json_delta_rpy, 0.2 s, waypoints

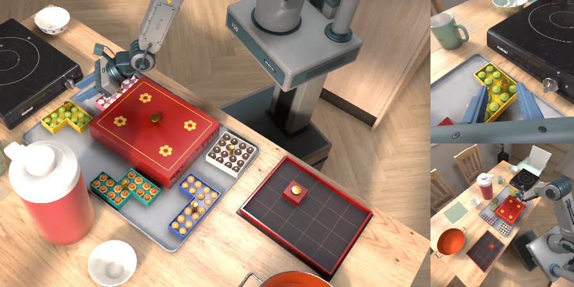R 713 -54 106, 77 -31 -56, -37 -93 0, 40. Camera 917 879 1153, -35 -46 -82, -85 53 7

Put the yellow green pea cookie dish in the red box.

{"arm": {"position": {"x": 9.4, "y": -5.0, "z": -11.1}}}
